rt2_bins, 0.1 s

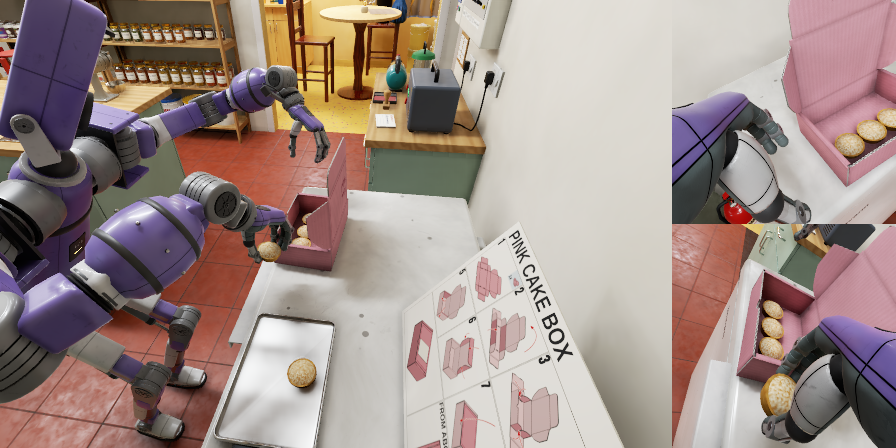R 534 -14 106, 3 -2 -100, 40 91 -1, 43, tips 15 17 125, 21 74 125, 4 76 126, -13 69 121. L 542 344 141, -9 -33 -94, -97 26 0, 64, tips 15 -7 125, 21 -86 125, 4 -86 125, -13 -86 122. Base. Camera 751 -503 593, -11 77 -63, 99 14 0

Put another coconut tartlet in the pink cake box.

0 138 147 128 126 121 141 181 128 128 128 128 128 128 128 128 128 128 128 128 128 128 128 128 128 128 86 128 128 128 128 128 128 128 128 128 128 128 128 128 128 128
